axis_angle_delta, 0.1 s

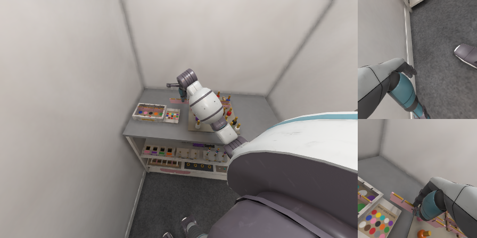R 661 -419 996, 0 -2 -100, 82 -57 1, 0, tips 22 48 154, 30 68 155, 5 69 155. L 78 366 272, -48 25 -84, -85 9 51, 119, tips 22 14 152, 30 -130 154, 6 -130 154. Base. Head -32 49. Camera 103 -41 1540, 56 -35 -75, -52 -85 0

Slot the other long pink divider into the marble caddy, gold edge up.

right position: 2.3 5.2 -0.4; rotation: -0.06 -0.42 0.91 1.3; thumb: 0.1 0.8 -0.2; index: 0.0 -0.5 -0.2; middle: 0.0 -0.2 -0.1
left index: 0.0 0.0 0.0; middle: 0.0 0.0 0.0
base: 0.0 0.0 0.0
head: 0.1 0.0
